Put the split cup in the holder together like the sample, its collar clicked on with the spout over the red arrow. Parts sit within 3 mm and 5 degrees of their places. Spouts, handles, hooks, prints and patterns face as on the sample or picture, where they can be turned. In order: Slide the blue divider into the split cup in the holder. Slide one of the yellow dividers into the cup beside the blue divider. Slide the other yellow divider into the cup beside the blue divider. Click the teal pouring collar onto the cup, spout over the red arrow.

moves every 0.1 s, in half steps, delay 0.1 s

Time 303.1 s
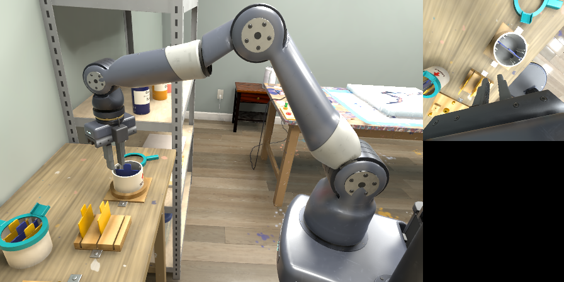C529 R446605391500600500574500567020e525516380

R496498433498574499500
R496502433500574500500
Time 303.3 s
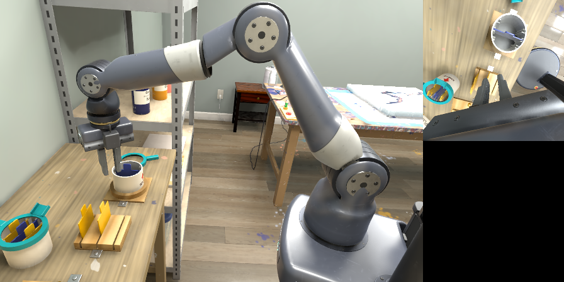C529 R445604383500600499590500544020e525516377

R497516442500566500500
R497530453499552502500
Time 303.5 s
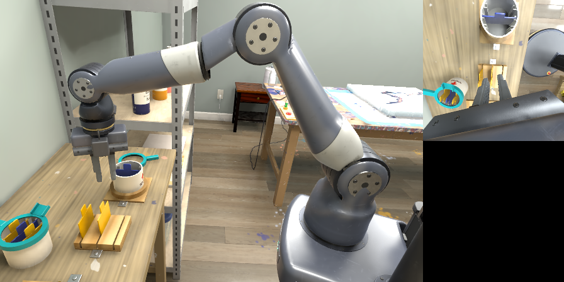C529 R444605376500600500598500519020e524516374

R499544472499532502500
R502552488500514500500
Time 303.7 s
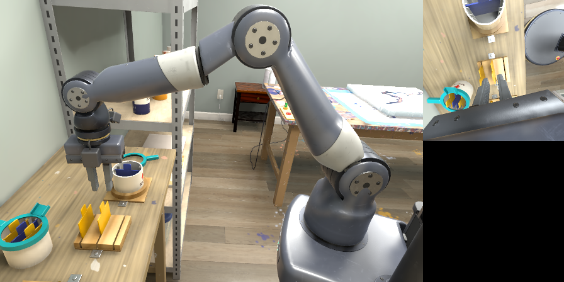C529 R444609371500600500600500501020e522518372

R503552499
R502542501
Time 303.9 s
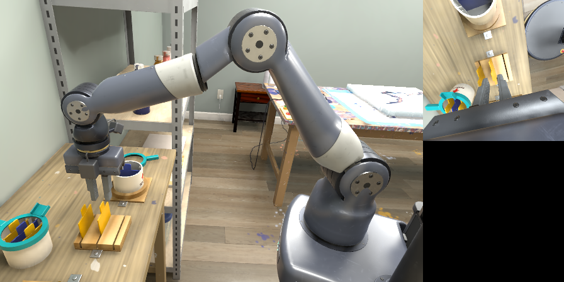C529 R444616370500600500600500498020e520520372

R502522501
hold
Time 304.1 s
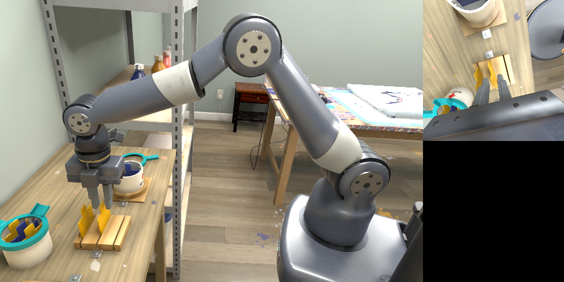C529 R444620370500600500600500498020e519521372

hold
hold
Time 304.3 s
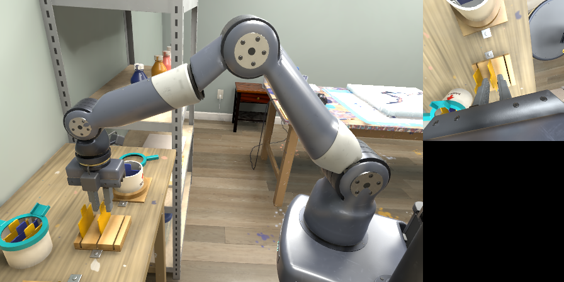C529 R444620370500600500600500498020e519521372

R503498503
R503498503499502502480
hold
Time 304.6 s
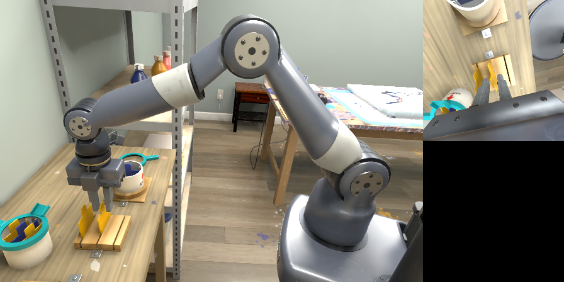C529 R444620371500600500600500498020e519521372

R502498501500500500500
R502498501
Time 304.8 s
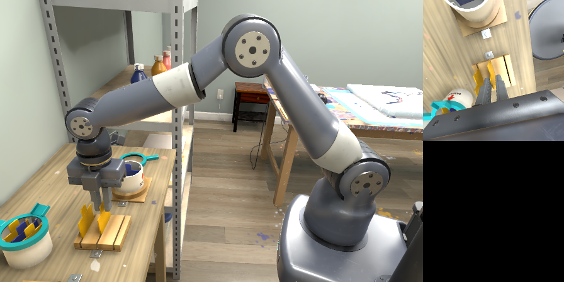C529 R444620371500600499600500497003e519521372

R502494501
R502474501
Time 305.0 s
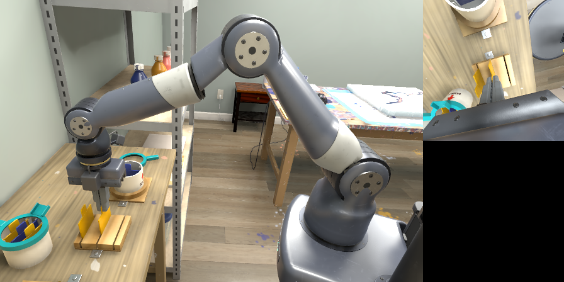C529 R444620371500600500600500497001e519521372

R502448501
R505418504500496500500
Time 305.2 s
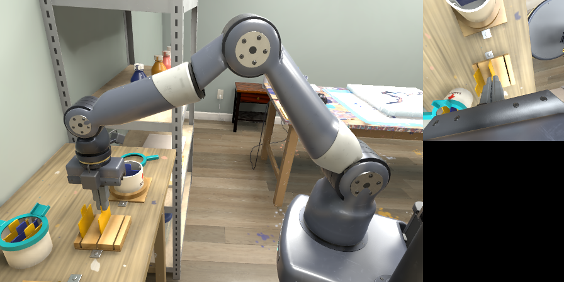C529 R444616371500600500600500497001e521519372

R506398513500488500500
R506408538500466500500
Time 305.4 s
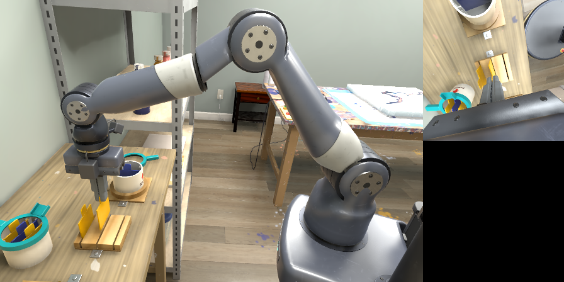C529 R444606371500600500600500500001e525516373

R507432560500444500500
R509462573500430500500
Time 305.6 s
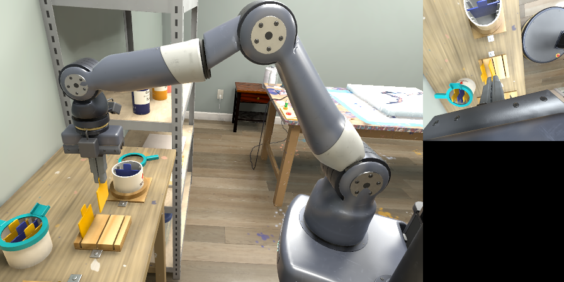C529 R444597376500600500599500516001e527514375

R508486579500426500500
R508500579500424500500
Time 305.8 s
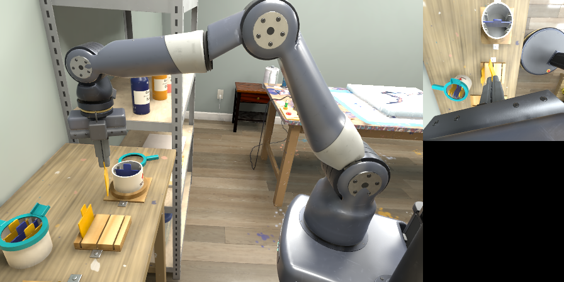C529 R445594384500600499591501542001e527513379

R508502579500424500500
R508500579500424500500
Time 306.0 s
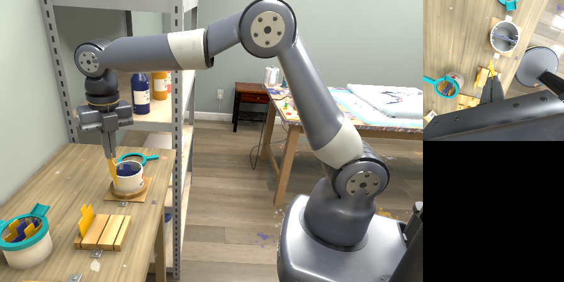C529 R446594393500600499575501566001e527514383

R510502580502424501500
R509502577502424501500
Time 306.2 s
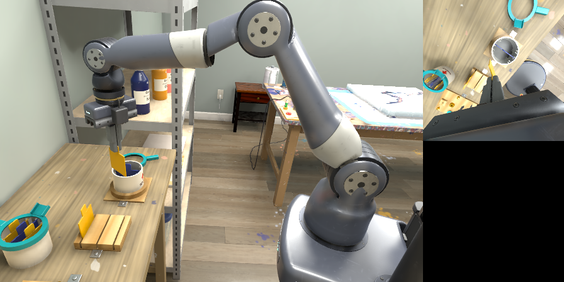C529 R446595402500600499554501584001e527514386

R509502573500428500500
R507500558500442500500
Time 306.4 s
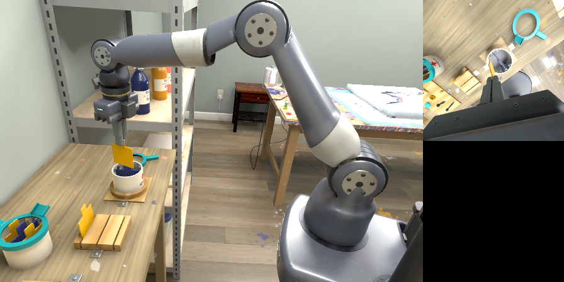C529 R447595410500600499528501596001e527516390

R506500542500460500500
R504498520500480500500
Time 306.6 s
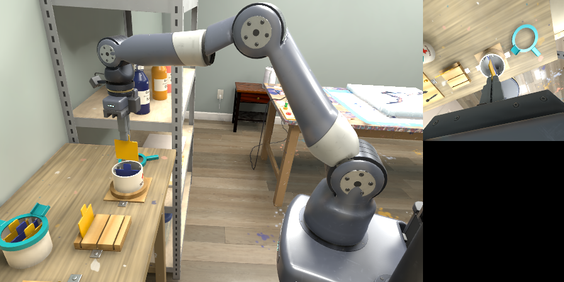C529 R447595416500600499509501600001e527517392

hold
R503498499
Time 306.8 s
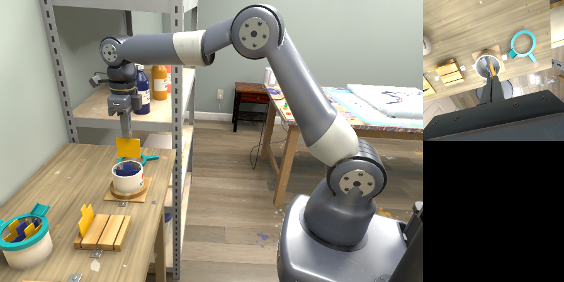C529 R447595417500600498503502600001e526517393

R503498499502500501500
hold
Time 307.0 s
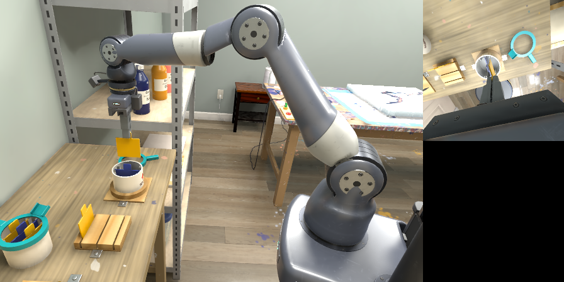C529 R447595417500600499503501600001e527517393

R503500499
R500516500
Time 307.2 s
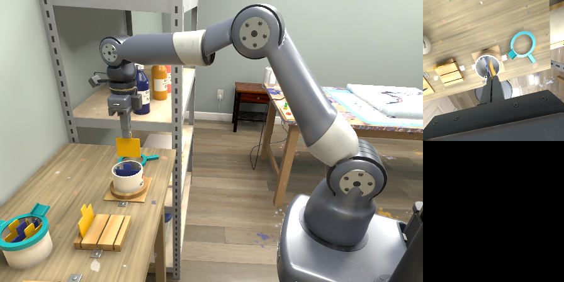C529 R447595417500600499503501600001e527517392

R500532500
R500536500
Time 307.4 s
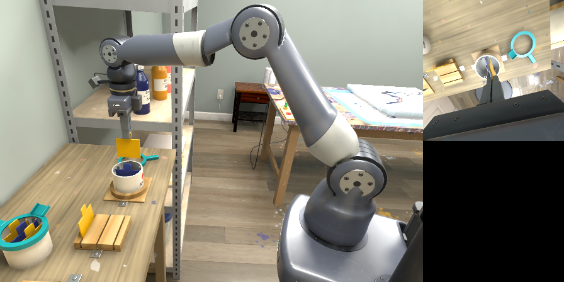C529 R447598417500600499503501600001e526518393

R500534500
R502540501
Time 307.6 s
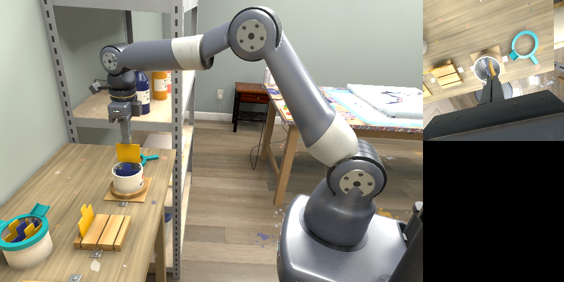C529 R447602417500600499503501600001e525519393

R502548501
R502556501
